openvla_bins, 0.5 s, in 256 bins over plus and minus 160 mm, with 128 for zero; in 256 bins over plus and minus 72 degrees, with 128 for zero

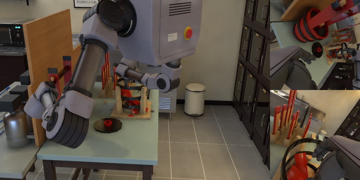R -41 -43 1775, -14 84 52, 35 -45 82, 52, tips 15 13 125, 23 80 126, 5 80 126, -11 40 66, -27 37 59. L -228 68 1218, 87 -10 49, 41 -40 -82, 96, tips 15 12 123, 26 -105 124, 5 -106 125, -16 -106 122, -40 -102 103. Base. Camera 795, 0 -93 -37

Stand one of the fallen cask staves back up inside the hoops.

110 125 125 132 121 132 137 128 128 128 128 128 128 128 128 128 128 128 128 128 128 128 128 128 128 128 128 128 255 128 128 128 128 128 128 128 128 128 128 128 128 128 128 128 128 128 128
